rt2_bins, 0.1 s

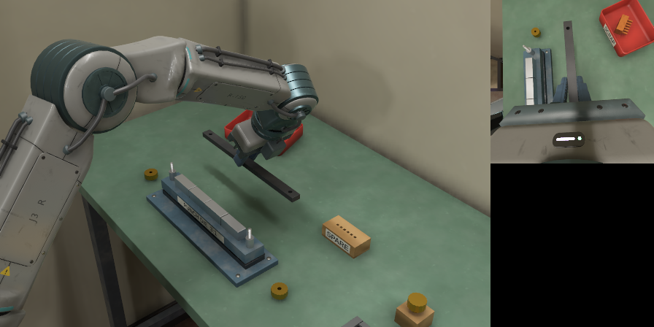R 684 14 104, 17 52 -83, 95 -32 -1, 18. Camera -74 -520 730, 67 47 -57, 56 -82 -2

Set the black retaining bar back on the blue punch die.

0 111 130 131 129 128 129 254
